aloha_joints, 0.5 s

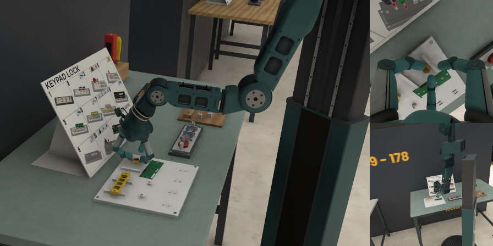R joints 43 11 81 -3 -58 162, 352 -313 27, -22 -13 -97, -86 50 13, 30, tips 0 -24 136, 20 12 136, -20 12 136. Torso joints 817. Base. Camera 1160 766 744, -62 -68 -40, -76 64 9
[0.756, 0.190, 1.422, -0.054, -1.012, 2.833, 0.20, 0.000, -0.024, 0.136, 0.020, 0.012, 0.136, -0.020, 0.012, 0.136, 0.817, 0.000, 0.000, 0.000]

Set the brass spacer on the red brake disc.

[0.757, 0.195, 1.365, -0.054, -0.959, 2.835, 0.20, 0.000, -0.024, 0.136, 0.020, 0.012, 0.136, -0.020, 0.012, 0.136, 0.817, 0.000, 0.000, 0.000]
